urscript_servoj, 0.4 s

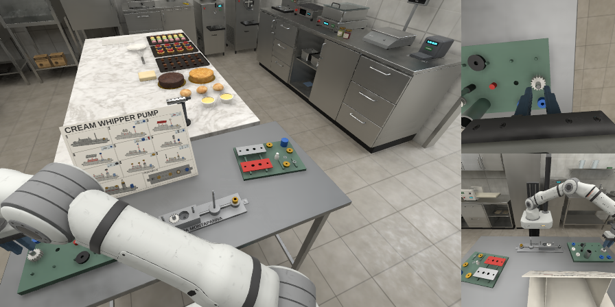R joints -53 57 60 0 64 54, 480 565 82, 0 0 -100, 0 100 0, 22. Torso joints 578. Base. Camera 0 119 715, 68 -27 -68, -37 -93 0
servoj([-0.9328, 0.9906, 1.0399, -0.0051, 1.1100, 0.9367])
rq_move(205)
set_torso([0.578])
set_base([0.000, 0.000, 0.0000])

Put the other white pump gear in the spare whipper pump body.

servoj([-0.9333, 1.0216, 1.0536, -0.0052, 1.0646, 0.9375])
set_base([0.000, 0.000, -0.0001])
